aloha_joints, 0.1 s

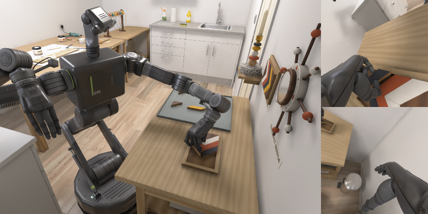R joints 126 88 -73 132 -84 97 -136, 333 -341 257, 0 0 -100, 100 0 0, 96, tips 15 -12 123, 21 106 124, 4 106 125, -13 107 122, -28 104 102. L joints 83 24 -62 50 102 -89 -89, 607 143 37, 13 -5 -99, 35 94 0, 13, tips 18 -27 107, 18 -65 108, 7 -45 63, -10 -42 56, -22 -42 51. Torso joints 213. Base. Camera 964 -464 663, -59 61 -53, 71 71 2
[1.441, 0.415, -1.081, 0.878, 1.787, -1.559, -1.562, 0.14, 0.018, -0.027, 0.107, 0.018, -0.065, 0.108, 0.007, -0.045, 0.063, -0.010, -0.042, 0.056, -0.022, -0.042, 0.051, 2.195, 1.543, -1.275, 2.310, -1.470, 1.688, -2.370, 1.00, 0.015, -0.012, 0.123, 0.021, 0.106, 0.124, 0.004, 0.106, 0.125, -0.013, 0.107, 0.122, -0.028, 0.104, 0.102, 0.213, 0.000, 0.000, 0.000]

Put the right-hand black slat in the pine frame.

[1.439, 0.421, -1.079, 0.883, 1.788, -1.560, -1.562, 0.00, 0.017, -0.031, 0.105, 0.019, -0.060, 0.106, 0.007, -0.045, 0.063, -0.011, -0.043, 0.056, -0.022, -0.042, 0.051, 2.195, 1.542, -1.275, 2.310, -1.470, 1.688, -2.370, 1.00, 0.015, -0.012, 0.123, 0.021, 0.106, 0.124, 0.004, 0.106, 0.125, -0.013, 0.107, 0.122, -0.028, 0.104, 0.102, 0.213, 0.000, 0.000, 0.000]
